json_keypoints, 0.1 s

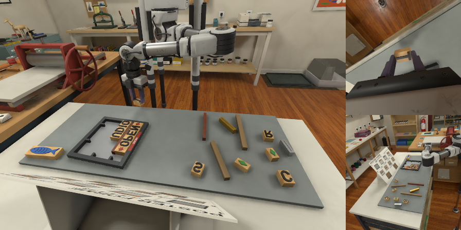R 525 -94 74, 0 0 -100, 32 95 0, 41. Base. Camera 1160 203 469, -79 -16 -59, -17 98 -4
{"arm": {"points": [524.3, -93.9, 194.1, 514.9, -123.2, 74.2, 534.3, -65.4, 74.0]}, "base": [0.0, 0.0, 0.000]}

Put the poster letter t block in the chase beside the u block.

{"arm": {"points": [563.0, -98.3, 221.3, 555.6, -123.5, 101.5, 570.1, -74.5, 101.2]}, "base": [0.0, -0.1, 0.000]}
